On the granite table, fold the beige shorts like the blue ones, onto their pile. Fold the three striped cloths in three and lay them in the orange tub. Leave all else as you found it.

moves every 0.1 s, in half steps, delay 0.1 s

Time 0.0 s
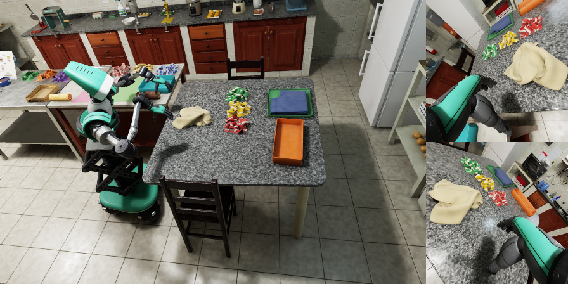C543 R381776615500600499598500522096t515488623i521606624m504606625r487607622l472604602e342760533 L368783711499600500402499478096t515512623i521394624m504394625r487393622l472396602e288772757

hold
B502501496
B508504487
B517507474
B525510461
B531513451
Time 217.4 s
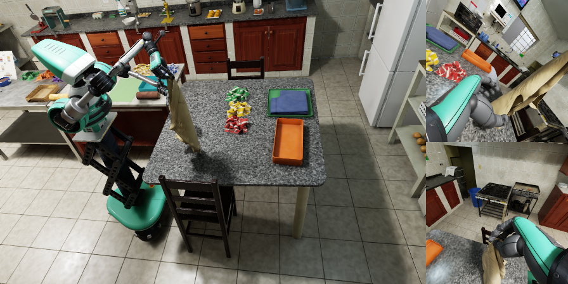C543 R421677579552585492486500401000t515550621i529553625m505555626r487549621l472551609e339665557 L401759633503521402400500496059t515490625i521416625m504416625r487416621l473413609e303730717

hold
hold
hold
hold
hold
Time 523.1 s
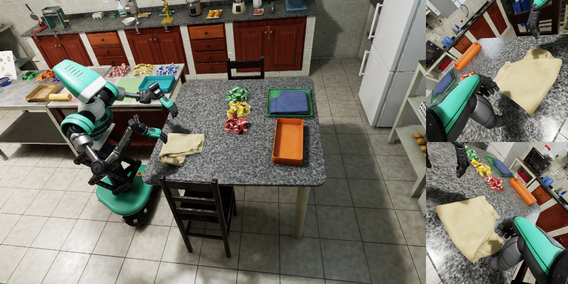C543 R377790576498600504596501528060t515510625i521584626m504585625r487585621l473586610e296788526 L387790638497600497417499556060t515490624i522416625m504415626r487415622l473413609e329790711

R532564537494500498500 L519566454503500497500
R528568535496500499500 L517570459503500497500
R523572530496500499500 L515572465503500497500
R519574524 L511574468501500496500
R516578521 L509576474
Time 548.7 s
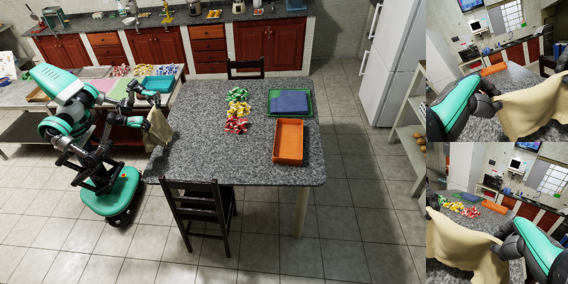C543 R364762584537587532593466486003t516538624i521555626m504555624r487551622l473550610e272793551 L371762631526587458407534514002t514461624i523445626m504442626r487451622l473450609e294792693

hold
hold
hold
hold
hold
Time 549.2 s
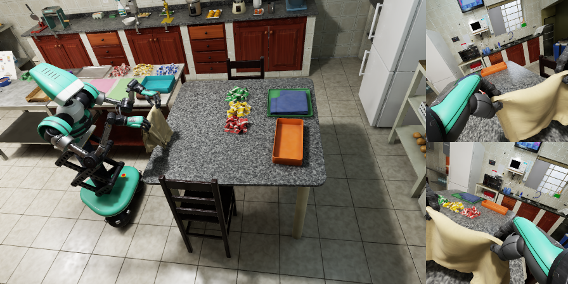C543 R364762584537587532593466486003t516538624i521555626m504555624r487551622l473550610e272793551 L371762631526587458407535514002t514461624i523445626m504442626r487451622l473450609e294792693

hold
hold
hold
hold
hold
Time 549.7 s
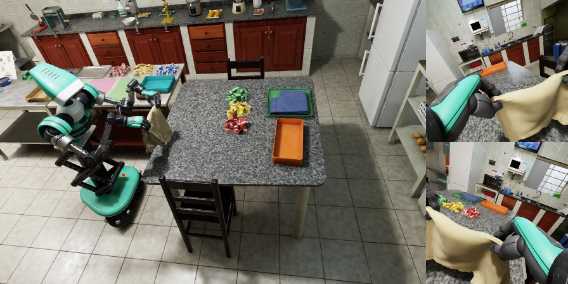C543 R364762584537587532593466486003t516538624i521555626m504555624r487551622l473550610e272793551 L371762631526587458407535514002t514461624i523445626m504442626r487451622l473450609e294792693

hold
hold
hold
hold
hold
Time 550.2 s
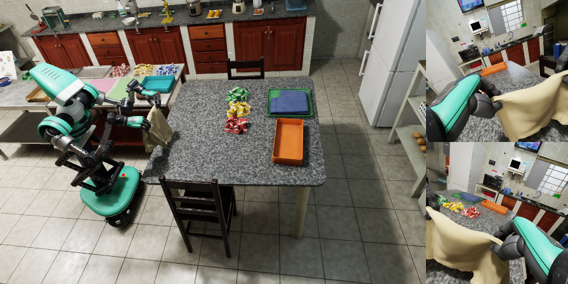C543 R364762584537587532593466486003t516538624i521555626m504555624r487551622l473550610e272793551 L371762631526587458407535514002t514461624i523445626m504442626r487451622l473450609e294792693

hold
hold
hold
hold
hold
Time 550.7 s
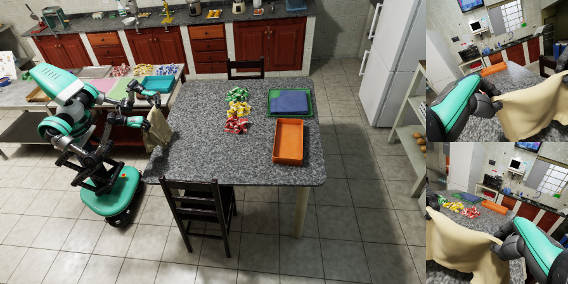C543 R364762584537587532593466486003t516538624i521555626m504555624r487551622l473550610e272793551 L371762631526587458407535514002t514461624i523445626m504442626r487451622l473450609e294792693

hold
hold
hold
hold
hold
hold
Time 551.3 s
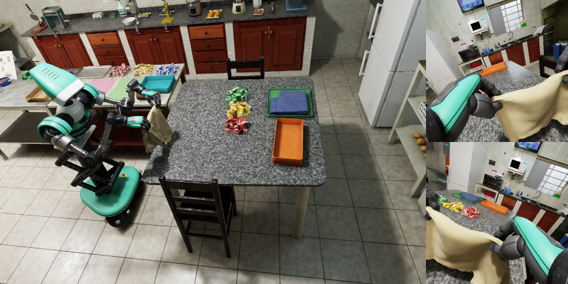C543 R364762584537587532593466486003t516538624i521555626m504555624r487551622l473550610e272793551 L371762631526587458407535514002t514461624i523445626m504442626r487451622l473450609e294792693

hold
hold
hold
hold
hold
hold
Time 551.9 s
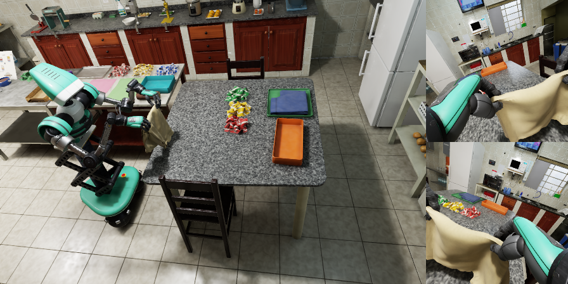C543 R364762584537587532593466486003t516538624i521555626m504555624r487551622l473550610e272793551 L371762631526587458407535514002t514461624i523445626m504442626r487451622l473450609e294792693

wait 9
R498494499 L498494499
R496484501e497486501 L497482501e496484499
R496468501e492468504 L496468501e492468497
R496452501499500497500e489452507 L496452501e486452497
R496446501e489446507 L494446500501502498500e487446495
R496442501e491442507 L496442501e489442494
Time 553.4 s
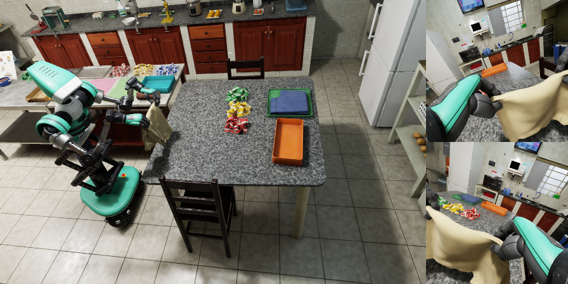C543 R363756584537587532593465486003t516538624i521555626m504555624r487551622l473550610e271788552 L371756631526587458407535514002t514461624i523445626m504442626r487451622l473450609e293786693

R498448499e492444506 L500446500500500500500e489444494
R500454500e490448505 L502452501e489448496
R500458500e490450505 L500458500e488450498
R500458500e490450505 L498458499e488452498
R500456500e490450505 L498458499e488452498
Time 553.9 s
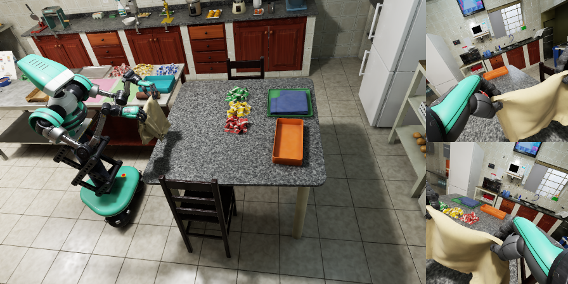C543 R363743584538587532593465486003t516538624i521555626m504555624r487551622l473550610e269773553 L370743631526587458408535514002t514461624i523445626m504442626r487451622l473450609e290772692

R500456500e492450506 L500456500e490450499
R500458500e492452506 L500458500e490452499
R500460500e492454506 L500458500e491454497
R499460502e492454506 L500458500e491454497
R500458500e492452506 L500460500e491454497
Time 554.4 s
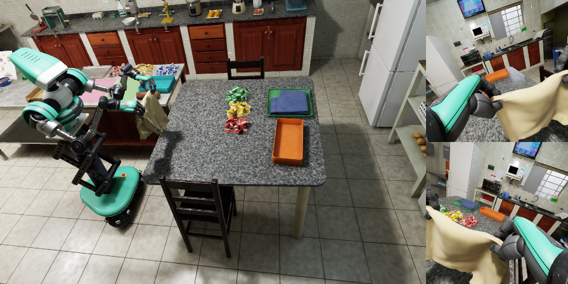C543 R363732584538587532593465486003t516538624i521555626m504555624r487551622l473550610e267761555 L370732631526587458408535515002t514461624i523445626m504442626r487451622l473450609e288759691

R500464500e492454506 L500464500e489456496
R500474500501500503500e490462505 L499474502e488462498
Re492478504 L499488502499500502500e492478497
hold
hold
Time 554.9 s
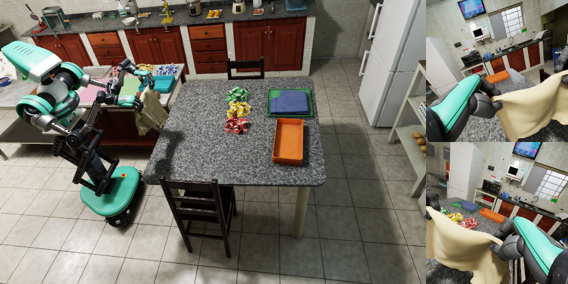C543 R363724585537587532593466486003t516538624i521555626m504555624r487551622l473550610e264750556 L370724631526587458407535515002t514461624i523445626m504442626r487451622l473450609e285749690

hold
L500494500
hold
B500498500
R498496499 B500493500
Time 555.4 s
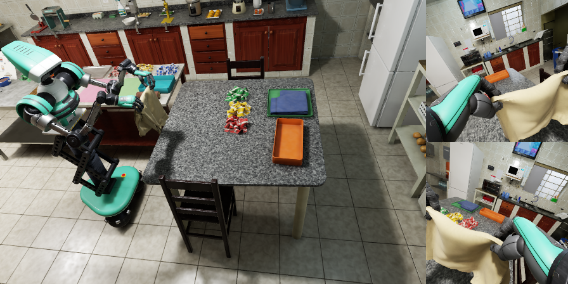C543 R364725585537587532593466486003t516538624i521555626m504555624r487551622l473550610e264751556 L371725631525587458407534514002t514461624i523445626m504442626r487451622l473450609e285750690

B501485500
B502476499
B502468499
B502461499
B503454499
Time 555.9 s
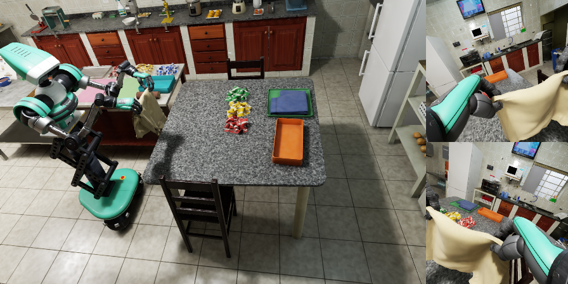C543 R363725576537587532593466486003t516538624i521555626m504555624r487551622l473550610e263751547 L370725623525587457407534515002t514461624i523445626m504442626r487451622l473450609e284750681

B504448498
L499496497 B504443498
B504440499
B504437499
B504434498
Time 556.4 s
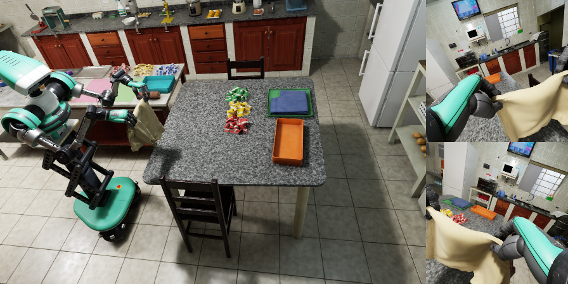C543 R360725547537587532593466485003t516538624i521555626m504555624r487551622l473550610e261751519 L368725594525587457407534515002t514461624i523445626m504442626r487451622l473450609e282750653

B504433498
B504434498
B504435498
B504437498
B504440499
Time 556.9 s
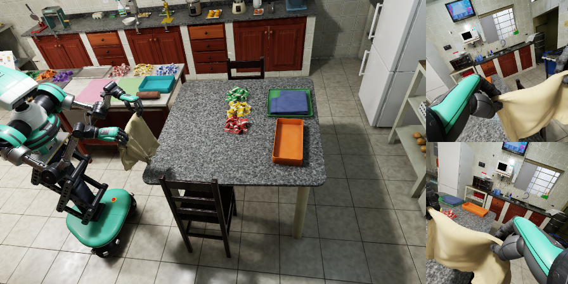C543 R357725512537587532593466485003t516538624i521555626m504555624r487551622l473550610e257751485 L364725558525587457407534516002t514461624i523445626m504442626r487451622l473450609e280750619

B504445499
B504450499
B503456498
L500498506500500500500 B502463499
B502471499
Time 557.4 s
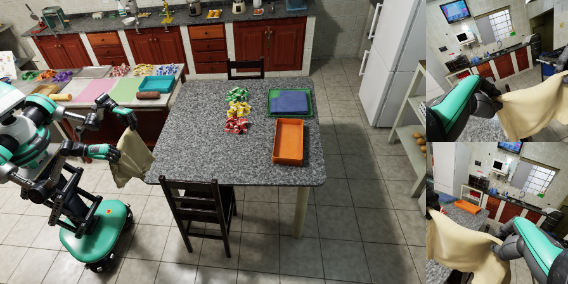C543 R354725483538587532593466484003t516538624i521555626m504555624r487551622l473550610e254751457 L362725530525587457407534516002t514461624i523445626m504442626r487451622l473450609e277750591

B501479500
B501487499
B501494500
B502493500
B505485500
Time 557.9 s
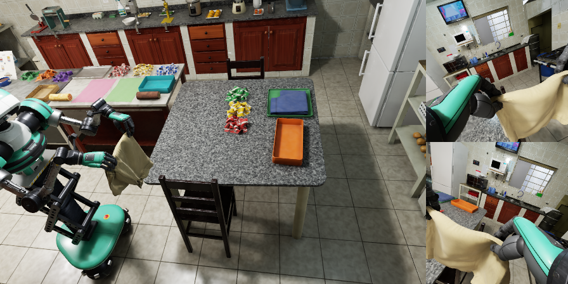C543 R353725473538587532593466484003t516538624i521555626m504555624r487551622l473550610e253751447 L361725519525587458408534516002t514461624i523445626m504442626r487451622l473450609e276749580

B509474500
B513464500
B515455500
B518448500
B520442500
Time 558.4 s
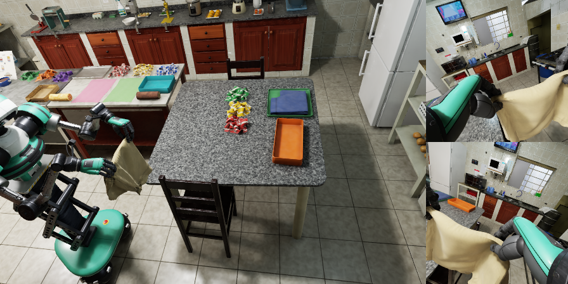C543 R355725459538587531593466484003t516538624i521555626m504555624r487551622l473550610e255751432 L363725506525587457408534516002t514461624i523445626m504442626r487451622l473450609e279749566

B522438500
B522435500
B523433500
B523433500
B522435500
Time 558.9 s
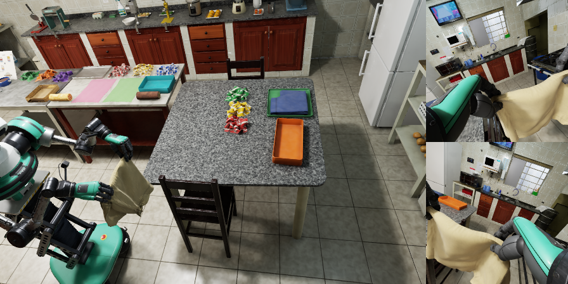C543 R361725425538587531593466484003t516538624i521555626m504555624r487551622l473550610e261751398 L369725472525587457408534516002t514461624i523445626m504442626r487451622l473450609e284749532

B521439500
B519444500
B517451500
B514459500
B511469499
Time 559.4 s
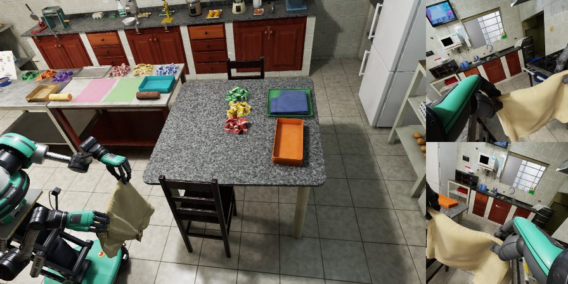C543 R366725395538587532593466484003t516538624i521555626m504555624r487551622l473550610e266751366 L374725441525587458407534516002t514461624i523445626m504442626r487451622l473450609e290749500

B508479499
B504489500
hold
hold
hold
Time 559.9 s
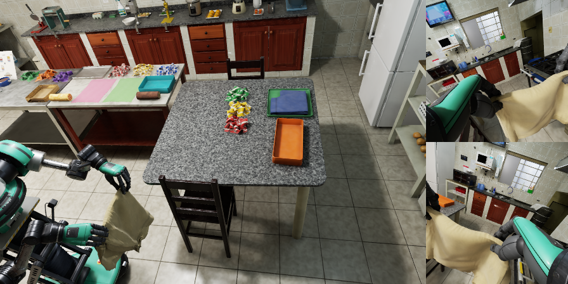C543 R368725382537587532593466484003t516538624i521555626m504555624r487551622l473550610e268751356 L376725429525587458407534517002t514461624i523445626m504442626r487451622l473450609e292749490

hold
hold
hold
hold
hold
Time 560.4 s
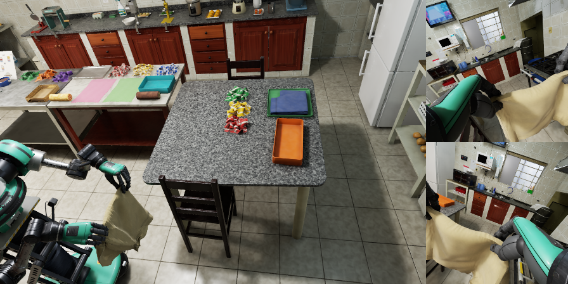C543 R368725382538587532593466484003t516538624i521555626m504555624r487551622l473550610e268751356 L376725429525587458408534516002t514461624i523445626m504442626r487451622l473450609e291749490

hold
hold
hold
hold
hold
